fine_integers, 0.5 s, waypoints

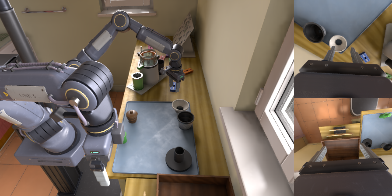R 389 -419 478, 0 0 -100, 0 100 0, 110. L 583 243 188, 0 0 -100, -57 82 0, 51. Base. Camera 519 -694 909, -8 76 -65, 100 7 -5
38929,-41933,47817,-12,-31402,-24,11000,58323,24275,18845,-9340,29987,38,5054,0,0,0

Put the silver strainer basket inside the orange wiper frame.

38948,-41980,47812,-9,-31405,-16,11000,63440,14411,13262,-9315,29964,-8,5054,-11,16,0
